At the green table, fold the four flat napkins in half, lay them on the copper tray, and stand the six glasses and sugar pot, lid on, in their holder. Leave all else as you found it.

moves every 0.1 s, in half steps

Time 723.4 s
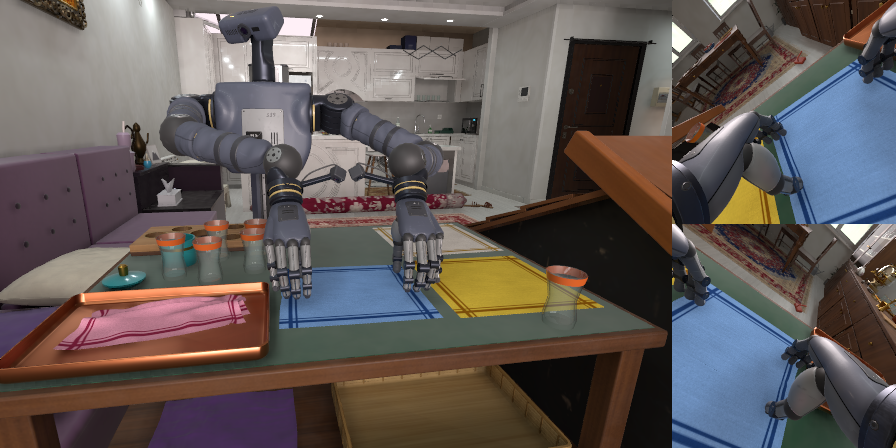C516 R484567397507600499512498401070t515504624i521589626m504589625r488590622l472592608e410508466 L529566402493600497488502599070t515496625i521411625m504411625r488410621l472409609e560524502

R500510500 L500508500
R502508501 L500510500
R500508500 L500508500
R500508500 L498508499
R500506500 L498506499
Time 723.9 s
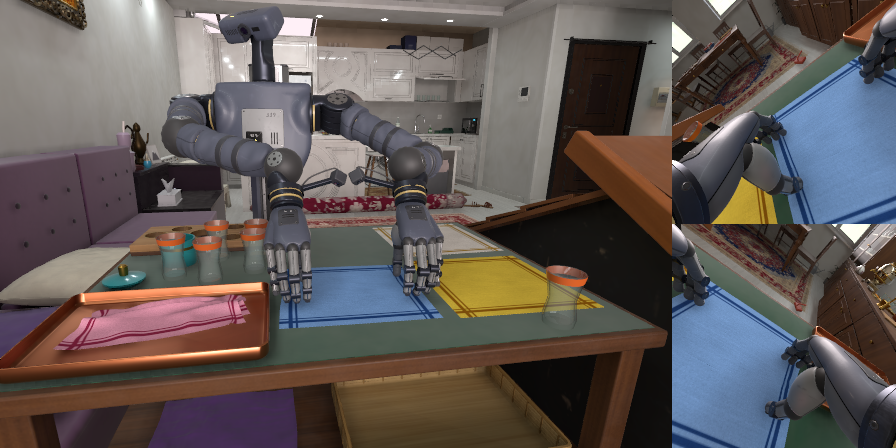C516 R484569397507600499511498401070t515504624i521589626m504589625r488590622l472592608e411509466 L529568402493600497488502599070t515496625i521411625m504411625r488410621l472409609e560525503

R500506500 L499506502
hold
L500502500
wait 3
R500504500 L500504500
R500506500 L500508500
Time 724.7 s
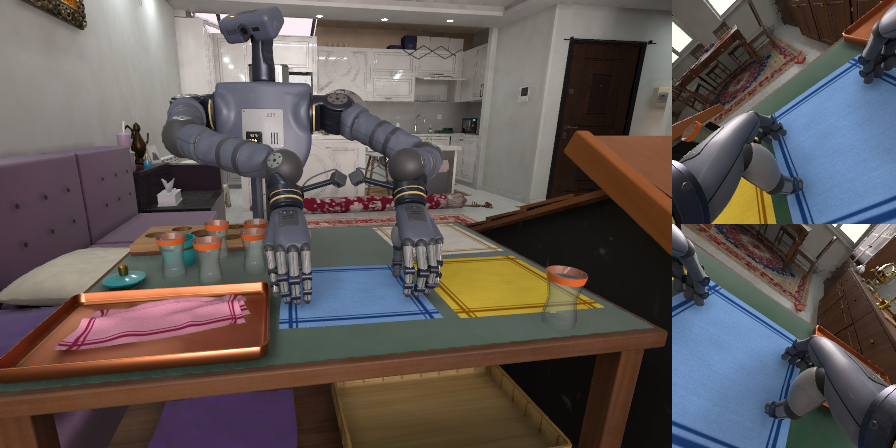C516 R484569397507600499511498401070t515504624i521589626m504589625r488590622l472592608e411510466 L529569402493600497488502599070t515496625i521411625m504411625r488410621l472409609e560525503

R500508500 L500512500
R500510500 L498512499
L497516500
L500516500
R500512500
